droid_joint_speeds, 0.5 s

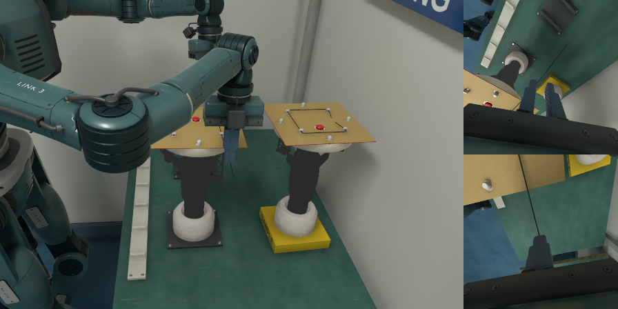R joints 85 34 -80 88 -98 102 -37, 508 -182 1066, -1 -11 -99, 100 0 -1, 0. L joints 75 42 -67 93 84 -93 -17, 510 183 1067, 6 -18 -98, 91 42 -2, 17. Torso joints 485. Base. Camera 379 -857 1505, 16 83 -54, 99 -15 7

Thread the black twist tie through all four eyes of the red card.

[0.00, 0.00, 0.00, 0.00, 0.00, 0.00, 0.00, 1.00, 0.02, 0.01, -0.04, -0.11, 0.13, -0.02, -0.89, 0.85, 0.002, 0.000, 0.000, 0.000]
